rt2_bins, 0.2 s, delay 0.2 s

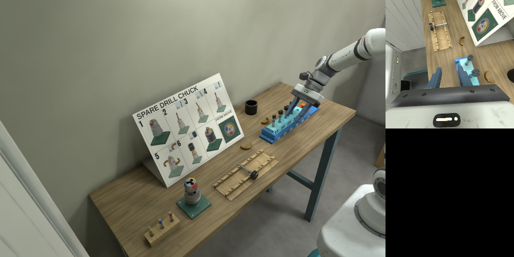R 476 -73 1025, 10 66 -74, 99 -14 1, 40. Base. Camera 2 753 1690, 65 -45 -61, -63 -77 -9

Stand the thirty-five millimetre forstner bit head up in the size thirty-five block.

0 125 157 122 97 123 176 163 128 128 128
